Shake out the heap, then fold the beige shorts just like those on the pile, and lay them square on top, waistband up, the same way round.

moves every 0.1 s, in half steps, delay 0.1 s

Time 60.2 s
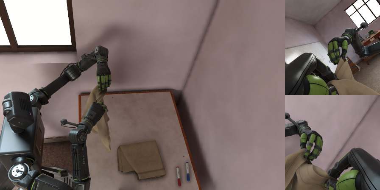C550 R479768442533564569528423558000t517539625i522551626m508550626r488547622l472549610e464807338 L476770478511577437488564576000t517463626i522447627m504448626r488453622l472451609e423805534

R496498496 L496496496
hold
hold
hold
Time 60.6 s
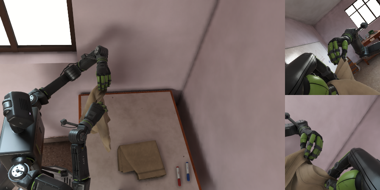C550 R479768442533564569528423558000t517539625i522551626m508550626r488547622l472549610e464807338 L476770477511577437488564576000t517463626i522447627m504448626r488453622l472451609e423805534

hold
hold
hold
L497498497499498501500t503460479i497524489m501511494r499498500l500498501
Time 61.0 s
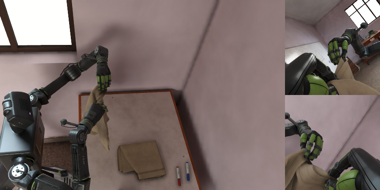C550 R479768442533564569528423558000t517539625i522551626m508550626r488547622l472549610e464807338 L476770477511577437488564576000t517463626i522447627m504448626r488453622l472451609e423805534

Lt500481492i499505498m500495499r498485502l497488503
Lt498514500i500479501m499474501r498468502l498470502
L499498499501500501500t498533499i499468499m499466499r500463500l499467500
Lt499538499i499471498m500470498r501475498l502473497
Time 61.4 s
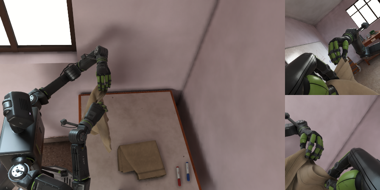C550 R479768442533564569528423558000t517539625i522551626m508550626r488547622l472549610e464807338 L476770477511576436487565575016t516466625i522437628m504433627r485431624l469431612e423806534

L497498497t500525498i499481497m500484498r502488498l502486497
Lt500507499i500493499m500495500r501496499l503494498
Lt500499500
Lm500501500l501498499
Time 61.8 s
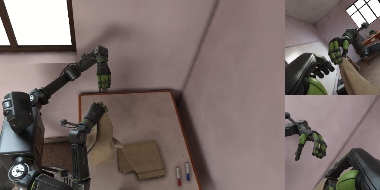C550 R479768442533564569528424558000t517539625i522551626m508550626r488547622l472549610e464807338 L476770478510577437487564576070t515497624i521412625m504411625r487412622l472411609e423805534

R497496497
hold
hold
hold
